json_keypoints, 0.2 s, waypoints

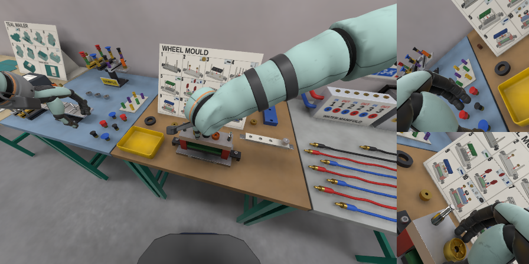R 472 12 961, 3 4 -100, 100 8 3, 37, tips 12 14 104, 20 63 105, 5 63 105. L 437 330 1052, 0 0 -100, -100 0 0, 37, tips 13 -15 105, 20 -64 105, 6 -64 105. Base. Head 1 39. Camera 179 3 1303, 64 1 -77, 1 -100 0
{"right": {"points": [469.0, 7.7, 1080.5, 444.1, 9.6, 959.7, 500.4, 14.2, 961.4], "thumb": [12.4, 14.3, 104.3], "index": [20.2, 63.5, 105.5], "middle": [4.9, 63.3, 104.7]}, "left": {"points": [437.2, 330.4, 1171.5, 409.2, 329.9, 1051.5, 465.8, 329.9, 1051.6], "thumb": [13.2, -14.7, 104.5], "index": [19.8, -63.5, 105.5], "middle": [5.6, -64.2, 105.2]}, "base": [0.0, 0.0, 0.000], "head": [0.010, 0.676]}

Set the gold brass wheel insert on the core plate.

{"right": {"points": [470.4, 5.9, 1093.0, 443.3, 7.3, 972.2, 503.6, 12.8, 973.9], "thumb": [12.4, 9.9, 104.9], "index": [20.2, 63.7, 105.4], "middle": [4.9, 62.7, 104.7]}, "left": {"points": [437.3, 330.1, 1171.5, 409.3, 329.8, 1051.4, 466.0, 329.8, 1051.6], "thumb": [13.1, -14.7, 104.6], "index": [19.8, -64.1, 105.5], "middle": [5.5, -63.9, 105.8]}, "base": [-0.1, 0.1, 0.000], "head": [0.012, 0.676]}
